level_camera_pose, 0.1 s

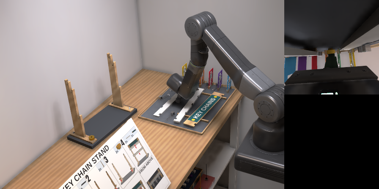R 186 1077 1891, 46 48 75, -85 0 52, 0. Base. Camera 1107, -4 51 86, 100 8 0
R547769723546548575415500552000 B500500500

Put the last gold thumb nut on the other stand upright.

R545769719546548575415500552000
